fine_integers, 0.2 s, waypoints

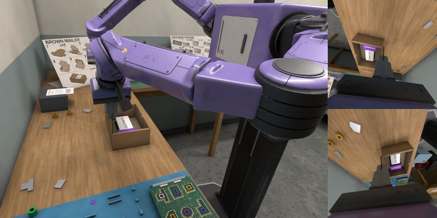R 574 -212 174, -4 42 -91, -100 -8 1, 2. L 539 83 175, 4 -41 -91, 99 14 -2, 2. Base. Camera 530 610 455, -25 -86 -45, -97 24 6
57379,-21189,17389,-20632,19188,4712,182,53922,8298,17470,18333,21239,-4122,178,0,0,0

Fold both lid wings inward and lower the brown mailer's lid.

55525,-20859,17382,-16741,22352,3686,37,52091,7543,17559,13805,24062,-3015,0,-10,0,-5
